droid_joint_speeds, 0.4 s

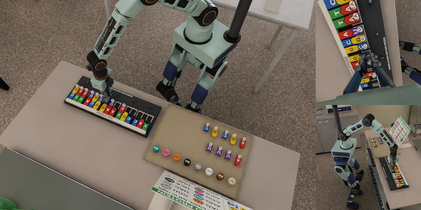R joints 16 48 2 93 -2 39 57, 550 -133 74, 0 0 -100, -94 -35 0, 13. Torso joints 413. Base. Camera 857 513 1188, -36 -33 -87, -71 71 2

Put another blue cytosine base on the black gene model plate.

[-0.01, 0.06, 0.00, -0.03, 0.00, -0.03, 0.00, 0.94, 0.000, 0.000, 0.000, 0.000]
